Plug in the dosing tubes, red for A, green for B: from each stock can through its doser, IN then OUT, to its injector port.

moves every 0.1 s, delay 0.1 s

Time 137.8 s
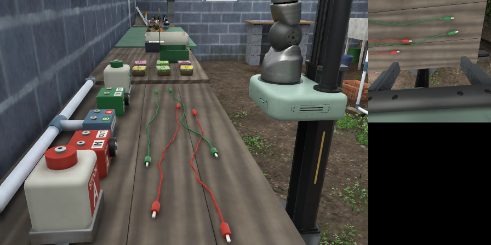C522 R486525569500600500490500599110e570441546

hold
B500504500
B500514500
B500528500
B500541501
B500550501
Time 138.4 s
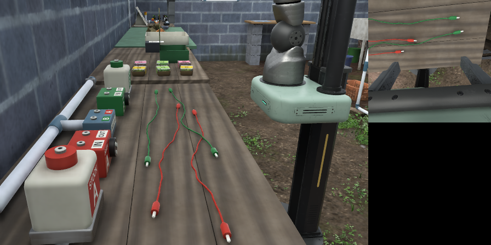C522 R488525558500600500490500599110e572441535

B500557501
B501560501
B501558500
B500553500
B500546501
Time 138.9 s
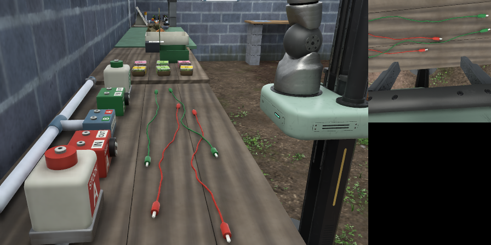C522 R491525525500600500489500599110e575441503

B500536501
B500523500
B500509500
hold
hold
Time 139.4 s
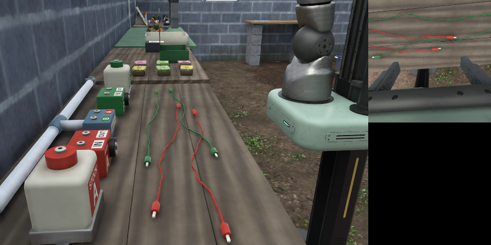C522 R492525514500600500489500599110e576441492

hold
hold
hold
R500500500500486500490
R500500500500471500480
R500500500500460500500
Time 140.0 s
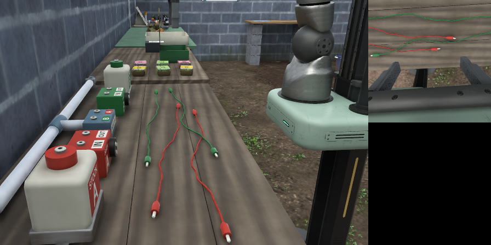C522 R492525515500600500474500597090e576441492

R500501503501455500489
R499505515504465498500
R498511529508479496490
R497518539510486496500
R498522545511487497490
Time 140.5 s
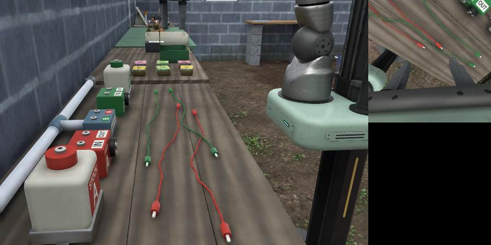C522 R491527521502600506425497566069e573442493

R498525546511487497500
R497527545511487497490
R497529544511487497500
R497530544511487497489
R497530543511487497500
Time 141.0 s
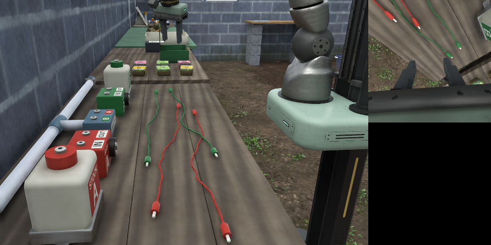C522 R489541546504596528410491543049e560446494

R497531542511487497490
R497532541511487497500
R497534541511487497500
R497535539511487497500e467521502
R498535539511487497500
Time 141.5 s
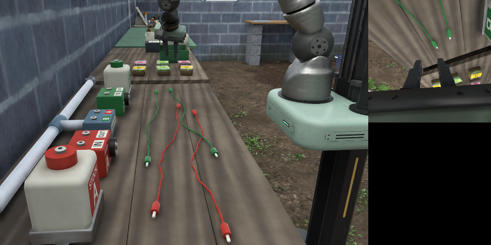C522 R487559570500588547402491517028e545454498

R497536537511487497500
R498538537511487497500
R497540533511487497500
R497541529511487497500
R498536520509489498500
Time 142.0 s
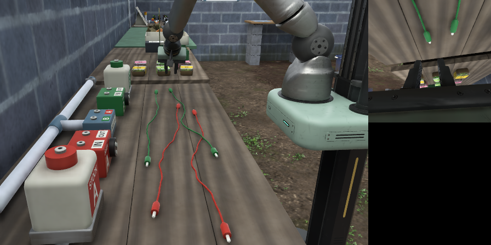C522 R485580590491577563400496491028e524472498

R499526511506492499500
R499513504503496500500
R499504501
hold
hold
